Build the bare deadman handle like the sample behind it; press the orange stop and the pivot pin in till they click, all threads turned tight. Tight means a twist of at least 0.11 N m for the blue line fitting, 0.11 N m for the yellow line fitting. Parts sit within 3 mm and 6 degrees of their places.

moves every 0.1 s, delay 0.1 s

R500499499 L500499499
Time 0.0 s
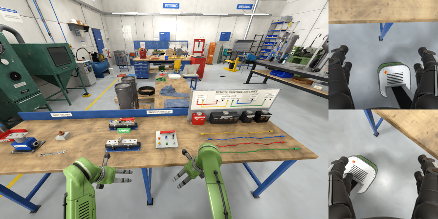C532 R529653329481595524578499563126t518426647i518574647m482574647r482426647e547629245 L436653325513591539599488495126t518574647i518426647m482426647r482574647e448636238

hold
R500500499e500499500 Le499506504
hold
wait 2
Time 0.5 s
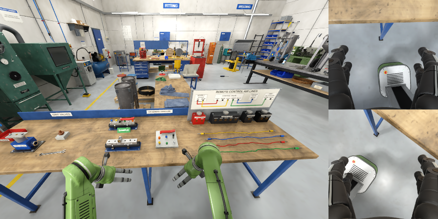C532 R529652329481595524578499563126t518426647i518574647m482574647r482426647e547627245 L436652325513591539599488495126t518574647i518426647m482426647r482574647e448637239

hold
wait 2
B503505500
B509513500
B516523500
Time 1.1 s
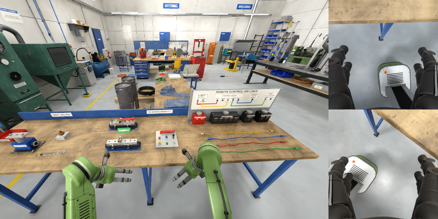C532 R529653329481595524578500563126t518426647i518574647m482574647r482426647e546627245 L435652325512591539599489495126t518574647i518426647m482426647r482574647e447637239

B522531500
B527539500
B531546500
B535551501
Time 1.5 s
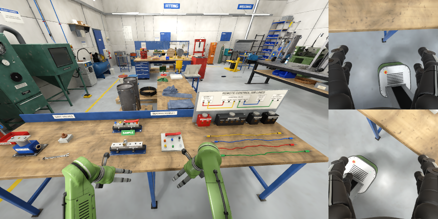C532 R529653329481595524578500563126t518426647i518574647m482574647r482426647e548627244 L435652325512591539599489495126t518574647i518426647m482426647r482574647e449637238

B537555501
B539557500
B540558500
B541558500
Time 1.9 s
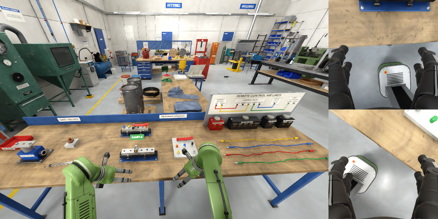C532 R529653329481595524578500563126t518426647i518574647m482574647r482426647e547627245 L436652325513591539599488495126t518574647i518426647m482426647r482574647e448637239

B539557501
B537555500
B534550500
B531544500
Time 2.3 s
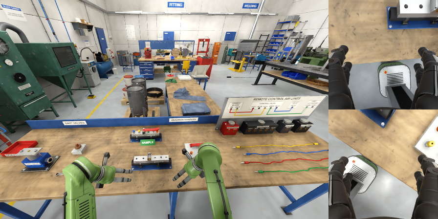C532 R530653328482595524578499563126t518426647i518574647m482574647r482426647e548627244 L436653325513591539599488495126t518574647i518426647m482426647r482574647e449637238

B525537501
B520529500
B514521500
B508512500
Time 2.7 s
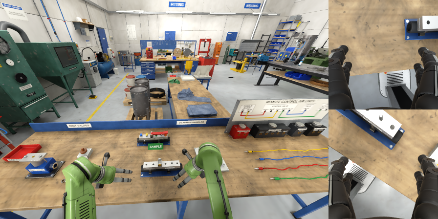C532 R530653328482595524578499563126t518426647i518574647m482574647r482426647e549627243 L437653324513591539599488495126t518574647i518426647m482426647r482574647e450637237

hold
hold
hold
hold
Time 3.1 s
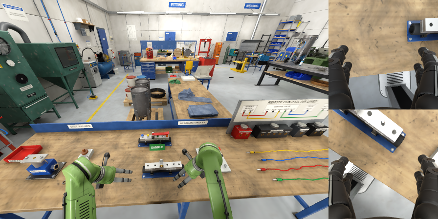C532 R529652328481595524578499563126t518426647i518574647m482574647r482426647e547627245 L436652325513591539599488495126t518574647i518426647m482426647r482574647e448637239

hold
hold
hold
hold
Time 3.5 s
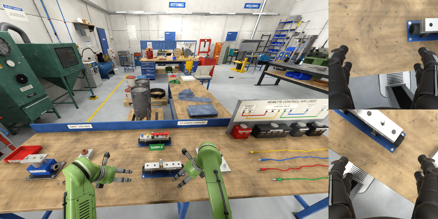C532 R529653328481595524578500563126t518426647i518574647m482574647r482426647e547627245 L436653325513591539599488495126t518574647i518426647m482426647r482574647e448637239

hold
R506502503501496499500t500502500i500498500m500498500r500502500 L496498504500499500500
R511505507501491497500t500508500i500492500m500492500r500508500 L490498511500497500500
R515507510502483495500t500512500i500488500m500488500r500512500 L482496519499494499500
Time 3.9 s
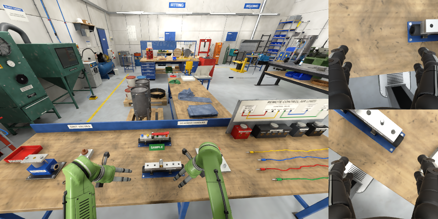C532 R531654330482595523574498567125t518430647i518570647m482570647r482430647e547628247 L434652327512591539599488497126t518574647i518426647m482426647r482574647e447637242

R516506512503477493500t500511500i500489500m500489500r500511500 L477495524499493499500
R516505512504471491500t500508499i500490499m500490499r500511499 L473491526499492499500
R515503511504468490500t500505500i500489500m500489500r500511500 L471489526499492499500
R514503509504466490500t500505500i500489500m500489500r500511500 L472487523500492499500
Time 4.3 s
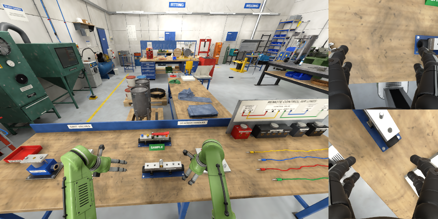C532 R537656334484596522548489587100t518441647i518557647m482557647r482443647e547629251 L425650336510592538599487506126t518574647i518426647m482426647r482574647e443635250

R513502509504466490500t500506500i500488500m500488500r500512500 L474488519500493500500
R512501509504466491500t500507500i500489500m500489500r500511500 L481490513500495500500
R511501509503465491500t500508500i500489500m500489500r500512500e501498515 L487492509500496500500
R510501509502465491500t500509500i500488500m500488500r500512500e501494513 L494495504e497498505
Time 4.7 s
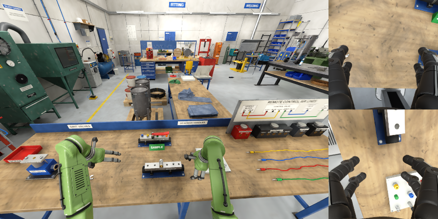C532 R542657338486597519500481598078t518449647i518543647m482543647r482457647e548631257 L416646344508592538598485515126t518574647i518426647m482426647r482574647e438630260

R509500509502465491500t500509500i500488500m500488500r500512500e501493512 Le499501502
R508501509502464492500t500509500i500488500m500488500r500512500e501494512 Le500503501
R508501508502464492500t500510500i500488500m500488500r500512500e501497513
R507500508502464492500t500512500i500494500m500494500r500506500e501496512 L500499499e500502501
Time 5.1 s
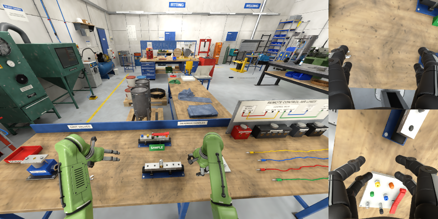C532 R546658343490598515445482581049t518462647i518528647m482528647r482473647e548629263 L415646344507592538598485516126t518574647i518426647m482426647r482574647e437631262

R507501508502463492500t500512500i500494500m500494500r500505500 Le500498500
R506500508501463493500t500512500
R506501507501463493500t500509497i500484495m500484495r500516495
R506501506501463494500t500502500i500499500m500499500r500501500
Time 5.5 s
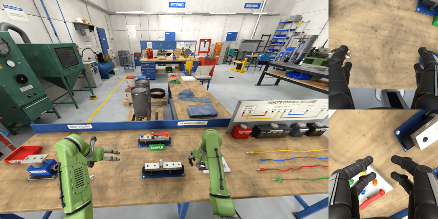C532 R549659346492599512413488548030t518476647i518522647m482522647r482478647e549628267 L414646344507592538598486516126t518574647i518426647m482426647r482574647e437630262

R506502505500462494500t500501501
R506501504499462494500
R506502504499462494500t500501500
R507502504499462495500
